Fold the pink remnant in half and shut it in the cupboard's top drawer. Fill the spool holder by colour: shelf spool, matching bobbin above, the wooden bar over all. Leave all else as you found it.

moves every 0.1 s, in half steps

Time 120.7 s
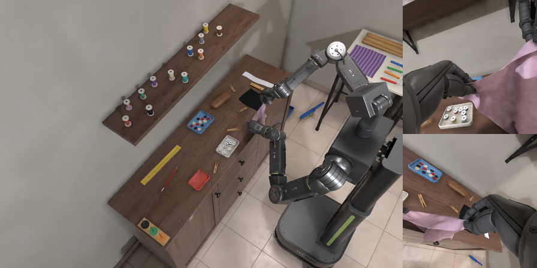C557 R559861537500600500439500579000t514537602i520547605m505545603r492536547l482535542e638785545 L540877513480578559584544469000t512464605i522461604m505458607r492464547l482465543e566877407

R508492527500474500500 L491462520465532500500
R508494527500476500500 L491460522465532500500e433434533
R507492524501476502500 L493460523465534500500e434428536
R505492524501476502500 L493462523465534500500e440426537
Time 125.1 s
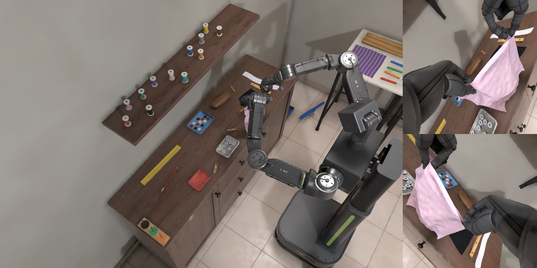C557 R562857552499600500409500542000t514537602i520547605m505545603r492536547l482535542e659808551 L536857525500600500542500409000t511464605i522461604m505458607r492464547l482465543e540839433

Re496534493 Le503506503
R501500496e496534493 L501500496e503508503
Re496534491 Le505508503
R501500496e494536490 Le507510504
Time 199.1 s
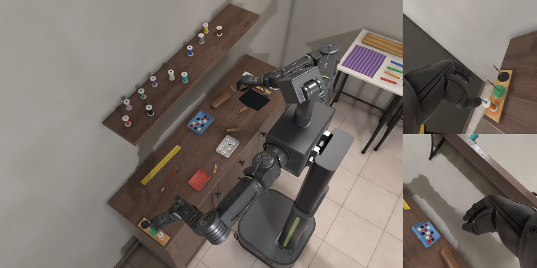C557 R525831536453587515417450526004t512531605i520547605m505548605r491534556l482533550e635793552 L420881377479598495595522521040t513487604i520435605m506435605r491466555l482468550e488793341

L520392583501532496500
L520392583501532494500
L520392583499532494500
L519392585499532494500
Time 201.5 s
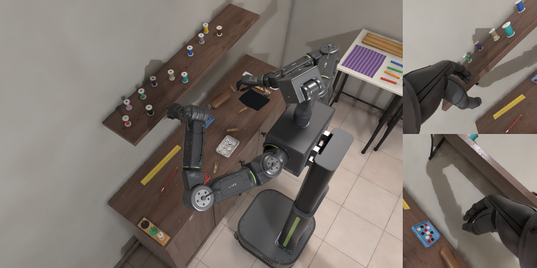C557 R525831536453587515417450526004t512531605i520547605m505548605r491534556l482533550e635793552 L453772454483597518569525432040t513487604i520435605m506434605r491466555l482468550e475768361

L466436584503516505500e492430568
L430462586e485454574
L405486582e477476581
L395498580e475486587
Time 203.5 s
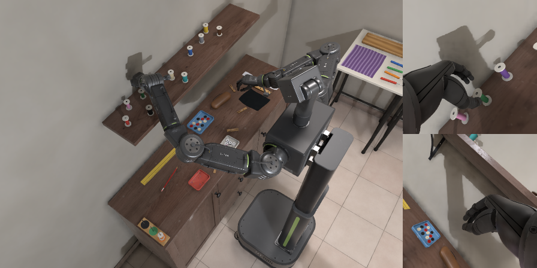C557 R525831536453587515417450526004t512531605i520547605m505548605r491534556l482533550e635793552 L413769492482596521563527427040t513487604i520435605m506434605r491466555l482468550e468760404

hold
hold
hold
L492512500
L483524502
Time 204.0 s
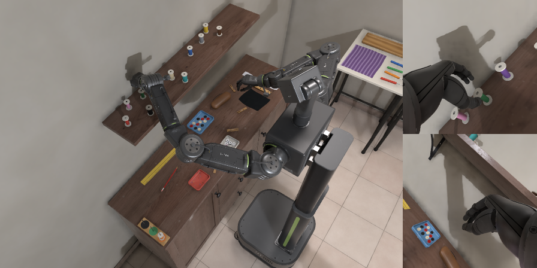C557 R525831536453587515417450526004t512531605i520547605m505548605r491534556l482533550e635793552 L412769492482596521563527427040t513487604i520435605m506434605r491466555l482468550e468760404

L481536502
L487540501
L496540499
L501536496
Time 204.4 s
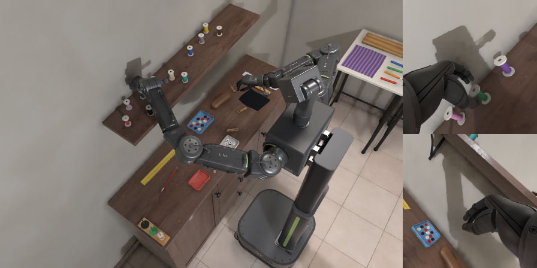C557 R525832537453587515417450526004t512531605i520547605m505548605r491534556l482533550e635793552 L410776493482596521563527427040t513487604i520435605m506434605r491466555l482468550e467763404

L503524497
hold
hold
hold
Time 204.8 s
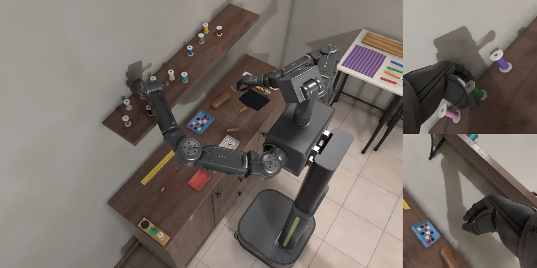C557 R525831536453587515417450526004t512531605i520547605m505548605r491534556l482533550e635793552 L410779493482596521563527427040t513487604i520435605m506434605r491466555l482468550e466765403

hold
Lt500497500i499503500m500503500
Lt500492500i499508500m500508500
Lt500488500i500512500m500512500
Lt500489500i500512500m500512500
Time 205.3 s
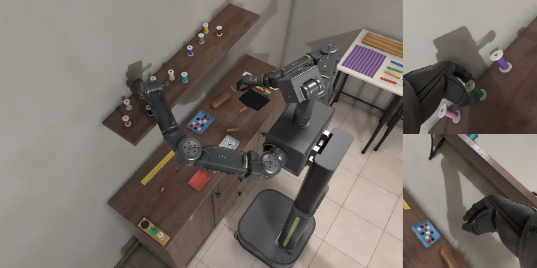C557 R525831536453587515417450526004t512531605i520547605m505548605r491534556l482533550e635793552 L410779493482596521563527427025t513480605i520443606m506443605r491466555l482468550e466765403

Li500505500m500505500
L503500497t501496499i499502499m499501499
Lt501489497i499503498m499503498r500500498l501499498
Lt502485496i499506498m499506497
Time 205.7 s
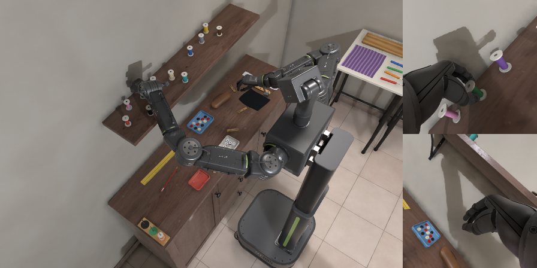C557 R525831536453587515417450526004t512531605i520547605m505548605r491534556l482533550e635793552 L410779493482596521563527427024t513479605i520443605m505443605r491466554l482467549e466765403

Lt502486496i499507498r500500497
Lt501485496i499510498m500508497l500500498
Lr500500498l500500498
Lr500500498
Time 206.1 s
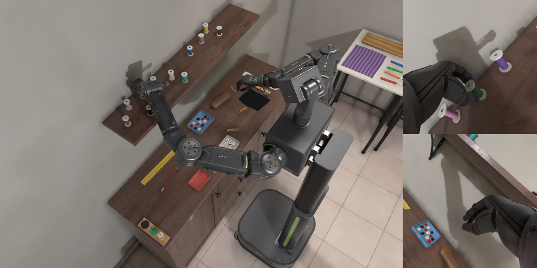C557 R525831536453587515417450526004t512531605i520547605m505548605r491534556l482533550e635793552 L410779493482596521563527427022t513479604i520444606m505444605r492466552l482467547e466765403

Lr500500498l500500498
hold
Lr500500498l500499498
L500482498
L500454498e510476519
L512428491r500499498l500499498
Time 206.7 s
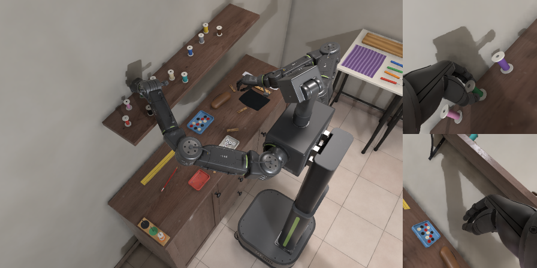C557 R525831536453587515417450526004t512531605i520547605m505548605r491534556l482533550e635793552 L409777493482596521563527427022t513479604i520444606m505444605r492466549l482466544e467764404

L530416478
L555430458
L581456437
L600478423e508492395
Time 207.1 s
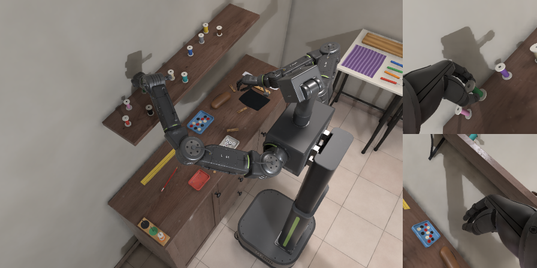C557 R525832537453587515417450526004t512531605i520547605m505548605r491534556l482533550e635793552 L417765488482596521563528428022t513479604i520444606m505444605r492465547l482465543e469758398

L608492415m500507498r500499500e512498390
L613496414e517504395
L615498414e519510402
L614500416e523510409
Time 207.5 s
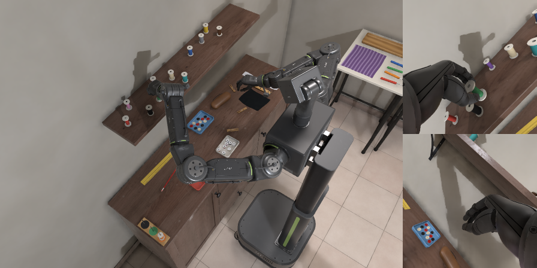C557 R525831536453587515417450526004t512531605i520547605m505548605r491534556l482533550e635793552 L435764474481596521563529428022t513479604i520444606m505444605r492464547l482465543e471759379

L614500416e526510414
L601512411499496498500e533512413
L582534406499490498500e533526413
L547562406499484498500e532542415
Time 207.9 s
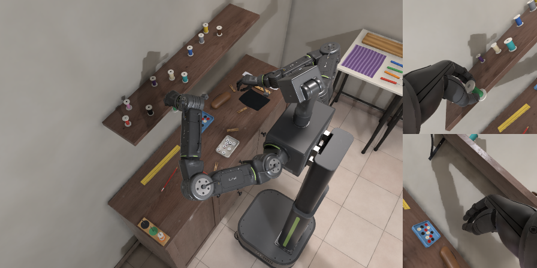C557 R525831536453587515417450526004t512531605i520547605m505548605r491534556l482533550e635793552 L452765459480596521565529429022t513479604i520444606m506444605r492464547l482465543e476761364

L508586412499478498500
L478600421499474498500
L462608427499472498500
L457610430499470498500
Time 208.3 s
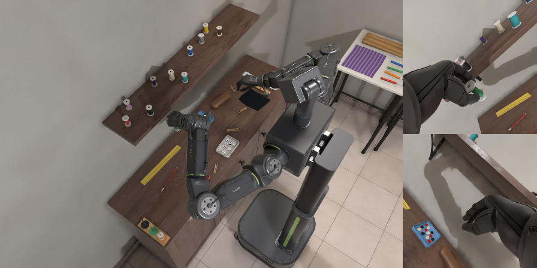C557 R525831536453587515417450526004t512531605i520547605m505548605r491534556l482533550e635793552 L450781445478596518574528439022t513479604i520444606m506444605r492464547l482465543e480772352

L454608432499470498500
L455608430500470500500
L457608430500470500500
L455608430500470500500
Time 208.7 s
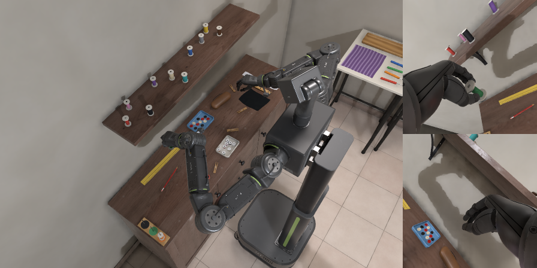C557 R525831536453587515417450526004t512531605i520547605m505548605r491534556l482533550e635793552 L442800433476596514584528453022t513479604i520444606m506444605r492464547l482465543e486783343

L454608432498470500500
L454608432498470500500
L454608432498470501500
L456608432500470502500
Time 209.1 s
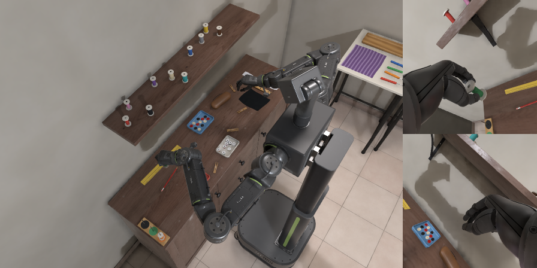C557 R525831536453587515417450526004t512531605i520547605m505548605r491534556l482533550e635793552 L433819422475596509591527468022t513479604i520444606m506444605r492464547l482465543e491789338

L457606430500468502500
L455606428500468500500
L455606428500470500500
L457608428500470500500
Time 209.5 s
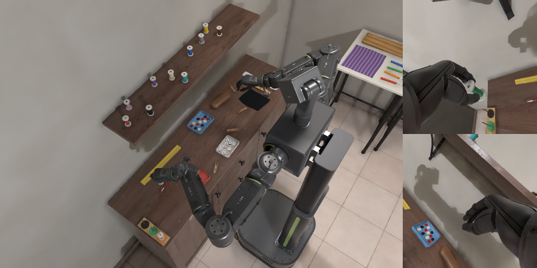C557 R525831536453587515417450526004t512531605i520547605m505548605r491534556l482533550e635793552 L425837410473596505595527485022t513479604i520444606m506444605r492464547l482465543e493790337

L457608428500470502500
L457606428500468502500
L457606428500468500500
L459606429500470500500
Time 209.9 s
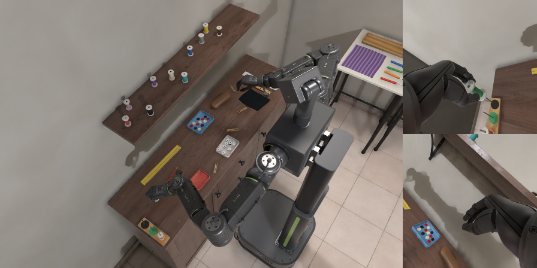C557 R525831536453587515417450526004t512531605i520547605m505548605r491534556l482533550e635793552 L418856398473596500596527503022t513479604i520444606m506444605r492464547l482465543e490791339

L458606426500470500500
L458604426500470502500
L457604428500468502500
L462592436498472501500
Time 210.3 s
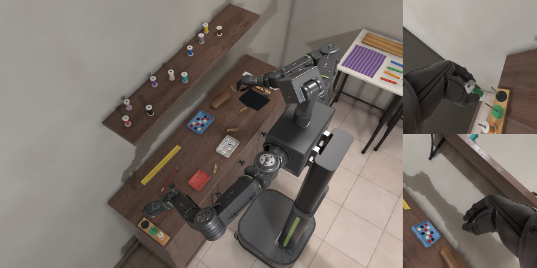C557 R525831536453587515417450526004t512531605i520547605m505548605r491534556l482533550e635793552 L410874385473596495594527519022t513479604i520444606m506444605r492464547l482465543e484792346

L469576449500476502500e467530544
L480550464500484500500
L490526481500490500500
hold
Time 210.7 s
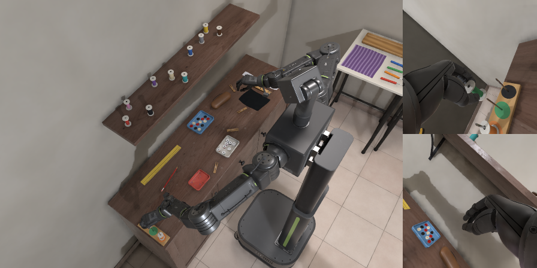C557 R525831536453587515417450526004t512531605i520547605m505548605r491534556l482533550e635793552 L406885378474596492592527529022t513479604i520444606m506444605r492464547l482465543e479796351

hold
hold
hold
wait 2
L503498503
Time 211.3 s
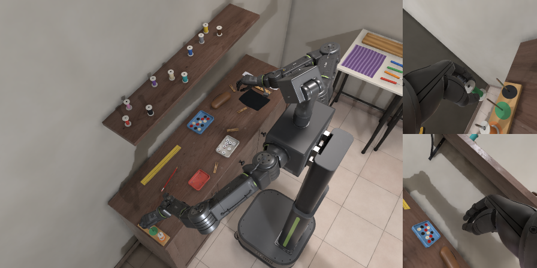C557 R525831536453587515417450526004t512531605i520547605m505548605r491534556l482533550e635793552 L406885378474596491591527530022t513479604i520444606m506444605r492464547l482465543e479797352

hold
hold
hold
hold
L502514500503500497500
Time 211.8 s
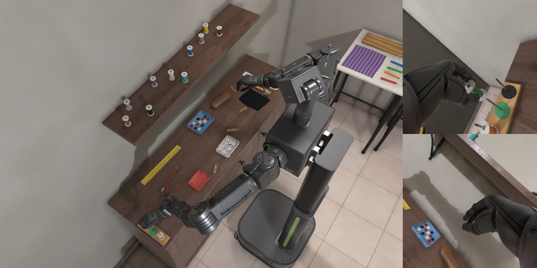C557 R525831536453587515417450526004t512531605i520547605m505548605r491534556l482533550e635793552 L406885378474596491591527530022t513479604i520444606m506444605r492464547l482465543e479797352

L504528501506500491500i498510497
L504538501
L504542501
L502554500500500498500
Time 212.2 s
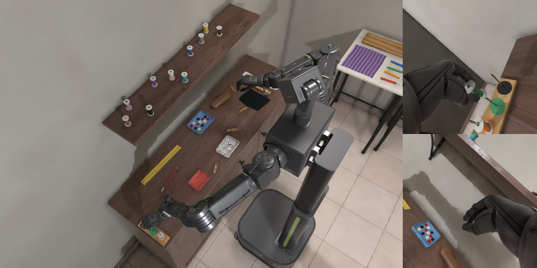C557 R525831536453587515417450526004t512531605i520547605m505548605r491534556l482533550e635793552 L406891378478597494592523530022t513479604i520444606m505444605r492464547l482465543e477799354

L502568499
L504576501
L504576501
L504562501e488540542
